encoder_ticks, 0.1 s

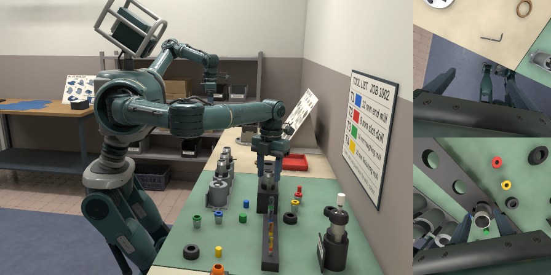R joints 94 51 -96 90 -87 88 -10, 506 -289 116, 0 0 -100, 74 -67 0, 49. L joints -27 127 42 126 122 -79 54, 341 239 231, 0 0 -100, 0 -100 0, 110. Torso joints 395. Base. Camera 286 -1251 512, 2 96 -27, 100 -3 0
3123,2633,960,3070,1056,3048,1937,49,1739,3492,2527,3477,3432,1154,2663,110,395,0,0,2048

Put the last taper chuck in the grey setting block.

3129,2632,942,3071,1059,3034,1937,49,1739,3492,2526,3478,3431,1155,2663,110,395,0,0,2048
